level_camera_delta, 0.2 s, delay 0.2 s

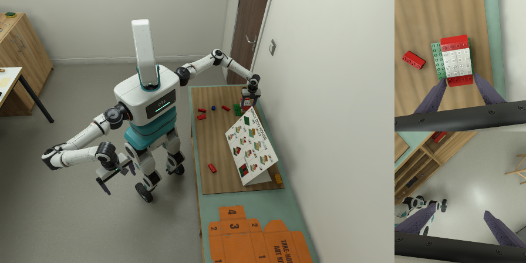R -328 1004 484, 0 100 0, -69 0 -72, 128. L 420 1243 1236, 0 100 0, 100 0 5, 75. Base. Camera 1336, 2 78 62, 100 -3 0

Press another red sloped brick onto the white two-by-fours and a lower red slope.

R500500500 L499492499500500500501 B500500500
